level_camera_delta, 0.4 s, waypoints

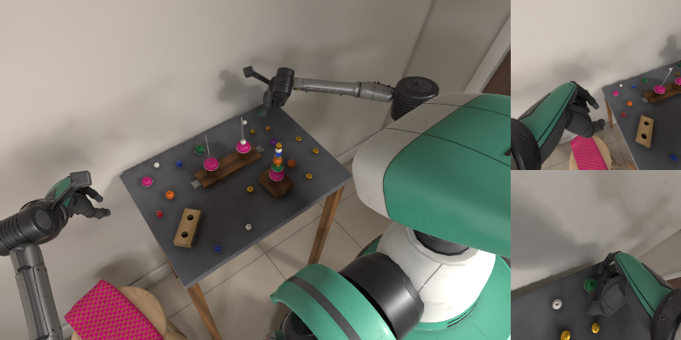R 21 824 852, -32 95 -5, 24 13 96, 23, tips 17 20 106, 16 73 107, 6 43 74, -10 40 66, -21 39 59. L -321 619 370, 34 91 26, 59 1 -81, 13, tips 15 -27 124, 15 -66 125, 6 -44 74, -10 -40 66, -22 -39 59. Base. Camera 841, -1 81 59, 100 1 0

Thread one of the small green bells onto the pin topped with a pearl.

R493519499500500500493t500505500i500495500m500500500r500500500l500500500 L500500500500500500500t500500500i499500500m500500500l500500500 B500500500
